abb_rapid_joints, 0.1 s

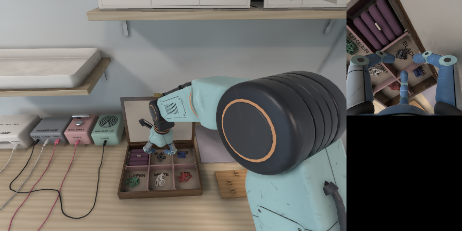R joints -20 23 94 -5 40 90, 523 192 854, 20 8 -98, 38 -93 0, 43, tips 0 -30 134, 25 14 135, -26 15 135. Torso joints 146. Base. Head -8 40. Camera 68 198 1407, 76 -11 -64, -14 -99 0
MoveAbsJ [-19.6,23.2,93.7,-4.7,40.0,90.1], vmax, fine, tool0;
g_MoveTo 42.7;
Set_thumb [0.0,-29.7,134.2];
Set_index [25.2,14.4,134.5];
Set_middle [-25.5,14.5,134.8];
Set_torso [146.2];
Set_base [0.0,0.0,0.0];
Set_head [-7.9,39.5];

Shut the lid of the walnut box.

MoveAbsJ [-21.5,20.4,92.4,-10.7,43.2,88.4], vmax, fine, tool0;
g_MoveTo 53.2;
Set_thumb [0.0,-34.6,135.3];
Set_index [29.3,16.9,135.3];
Set_middle [-30.2,17.0,135.6];
Set_base [0.1,0.0,0.0];
Set_head [-7.9,39.4];
